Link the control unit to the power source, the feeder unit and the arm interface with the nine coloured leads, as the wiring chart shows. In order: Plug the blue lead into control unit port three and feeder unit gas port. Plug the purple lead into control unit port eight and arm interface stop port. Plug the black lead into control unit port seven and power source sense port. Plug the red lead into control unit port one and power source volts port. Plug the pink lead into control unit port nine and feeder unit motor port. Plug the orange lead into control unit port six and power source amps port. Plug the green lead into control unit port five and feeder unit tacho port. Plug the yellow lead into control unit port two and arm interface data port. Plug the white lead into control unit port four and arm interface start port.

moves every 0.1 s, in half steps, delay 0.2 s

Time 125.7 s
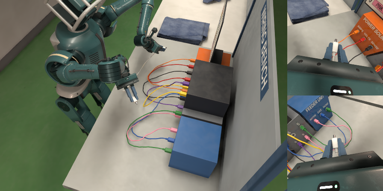C550 R494752455543561434416500446017e468677429 L536753560567562542553500415017e508678598

R565500553500466500500 L530466444500534500500e497510516
R565506549500466500500 L524468440500532502500
R565508543502468500500 L522470435500532500500
R562510530502470498500 L521476431500532500500
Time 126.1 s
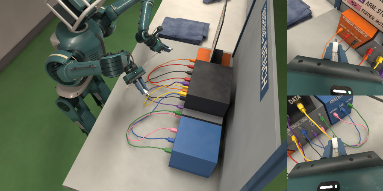C550 R510751468559562448435499424017e470675435 L544745547575562522527501404017e506679602

R559512516500472498500 L521482429500530500500
R558516502502474498500 L521490425498528500500
R557520490504478498500 L519496423498528502500
R557524484506480498500 L517498421500526502500
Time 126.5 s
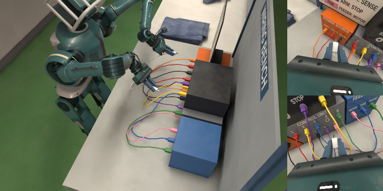C550 R521753473568561460450500413017e471677435 L548741534578562506507501400017e507678599

R557526484508482497500 L517498421500524500500
R555526484510484497500 L519498423500522500500e511496459
R551526483510488497500 L519500431500520500500e509498463
R546524479510492497500 L518502437498518500500e508504466
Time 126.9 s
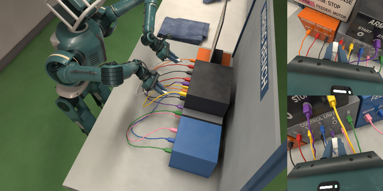C550 R534759470574562474463505407017e470681428 L553740517578562491488501401017e510678591

R540522475510494497500 L520504441498516500500
R536520472510496497500 L522506447500514500500
R532518470508498497500e490540465 L519508453500512500500
R524512474506498496500 L514506465500510500500
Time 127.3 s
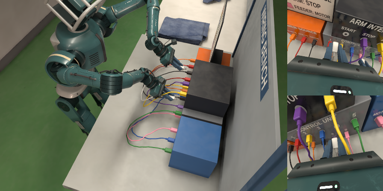C550 R544764465577562483469513406017e469687422 L557740503576562481476500403017e512678583

R515508481504498498500 L510504477500506500500
R507504492 L505502488
R502502496 L502502496498502500500
R500500498502500500500
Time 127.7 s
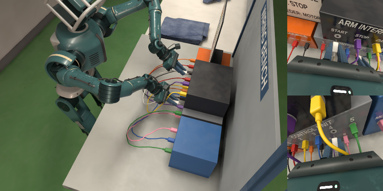C550 R548767461578561487471517406017e467693417 L561742496575562477470500405017e513680578

R500500500
hold
hold
R504500500 L502498498
R508502501 L504498494
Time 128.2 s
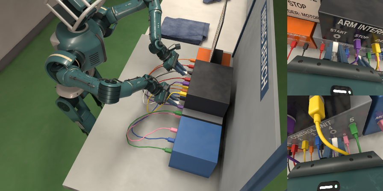C550 R548767460578561487471517406017e467693416 L561742496575562476469500405017e513681578

R512502499 L507498492
R516500495 L508500495
R521498493 L508500497
R522500494 L506500496
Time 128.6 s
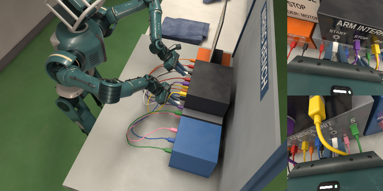C550 R550767460578561487471517406017e468694417 L562741495575562476469500405017e514681577

R529500492 L508500497
R535498488500500500500 L514500495
R529498490 L520502495
L524502494
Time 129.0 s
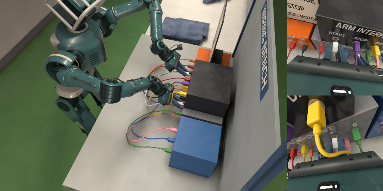C550 R554767459578562487471518406017e469695418 L563741494575562476469500405017e514681576

R510498497 L529502488
R504498498 L529502488
R502498500
hold
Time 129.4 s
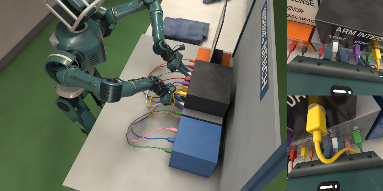C550 R555767459577562487470517406017e469695418 L567741494574563477470500405017e514682575

R500498500 L510502497
R498498502 L500502500
L498502500
hold
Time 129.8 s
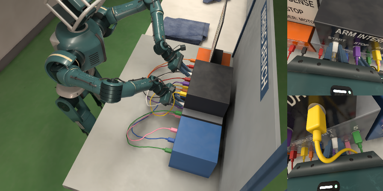C550 R555767459578562487471517406017e469695418 L567741494575562476470500405017e514682575

hold
R498498500500500500519 L498502498500502500519
hold
hold
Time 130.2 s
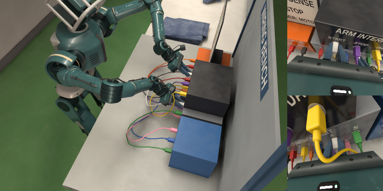C550 R555767459578561487471517406021e469695418 L566741493575562476469500405023e514682576

hold
hold
hold
R490492501 L494494504
R472478504 L481484507
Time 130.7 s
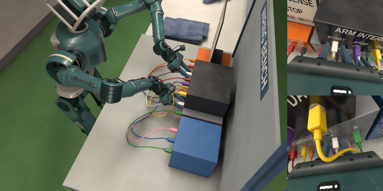C550 R555767459578561487471518406036e469695418 L566742493575562475469500405036e514682576

R449460509 L467472520500498500500
R429446513 L455466541500494500500e482466533
R419438514 L459476565500488500540
R415436514e455446481 L474496588500484500540
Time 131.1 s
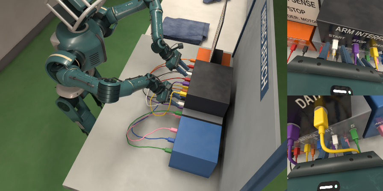C550 R549762460578561487471518406036e466691416 L562738495575562476469500405036e513680578

R414442498498504502500e449448480 L487510601502480500540
R414452470496510504500 L493516606502480500533
R420472436496516504540 L493516606500480500500
R432494405494524504540 L493518606500478500500
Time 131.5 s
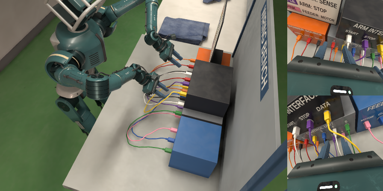C550 R531748461578561486470517406036e456680411 L556736513577562484480500402054e509676591

R441506390492528505540e430528443 L493518604502478500500e481536577
R444510384492528505532e422554435 L493516604500478500500e476546581
R444510384492528505500e416562440 L493516604500478500500e472556582
R442510384492528505500e413562450 L491516604502478500500e462556580
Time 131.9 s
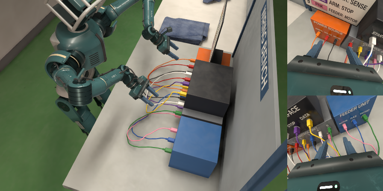C550 R516745443573562472455512411055e441680400 L553740536579562496495500400078e504682608

R442508386492528505500e411564460 L491518604502480500500e452560579
R442508388492528505500e410558470 L493516600500480500500e447556571
R450508404492524503500 L494514586500482500500e450540555
R465506431494516504500 L494510560500488500500
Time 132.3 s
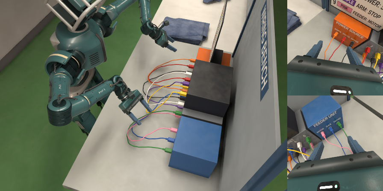C550 R502747415562563452436505423078e417697387 L551744561578562510512500401078e493697629

R479502454496510502500 L498506536502492500500
R488502473498508502500 L498504522502494500500
R493502485 L499502514
R497500492 L499502508
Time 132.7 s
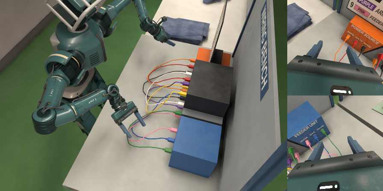C550 R495748402555562443428501431078e408701386 L550746573577562516521500402078e487701635

R498500496
R500500498500502500500 L500500500
hold
hold
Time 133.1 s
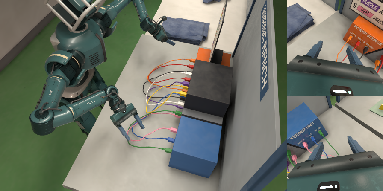C550 R494748400554562442427500432078e407702385 L550747574577562517521500402078e486702635

hold
L500500500
hold
hold
